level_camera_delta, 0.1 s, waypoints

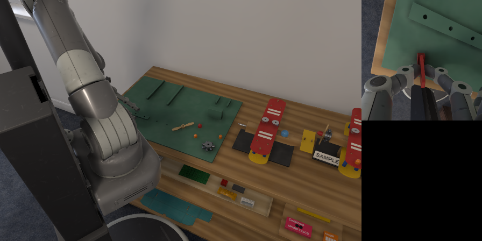R -344 830 960, 10 100 -1, 99 -10 -13, 1, tips 0 -13 176, 30 122 160, 0 11 178, -30 120 161. Base. Camera 1636, -1 67 74, 100 2 0

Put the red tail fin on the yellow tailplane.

R500497500500500500499t500510495i500492506m500484492r500491507
